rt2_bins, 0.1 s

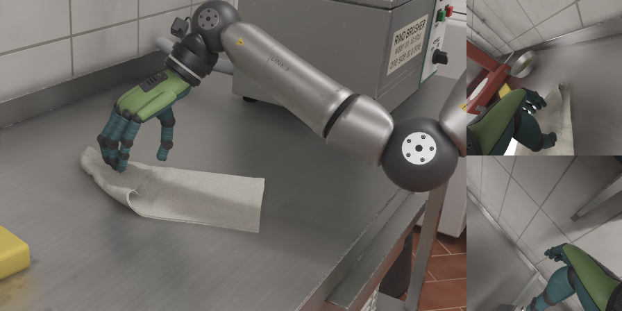R 663 -40 1239, 0 0 -100, 100 2 0, 96, tips 15 -12 123, 21 106 124, 4 106 125, -13 107 122, -28 104 102. L 642 336 900, 0 1 -100, -77 -64 0, 57, tips 16 -14 124, 21 -85 126, 4 -87 125, -13 -84 122, -28 -85 109. Camera 288 1147 1313, 23 -88 -42, -96 -28 7

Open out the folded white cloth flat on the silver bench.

0 128 128 128 128 128 128 0 128 128 128 128 128 128 128 128 128 128 128 128 128 128 128 124 125 131 128 128 130 131 127 123 128 128 132 128 128 132 128 128 131 128 128 131 128
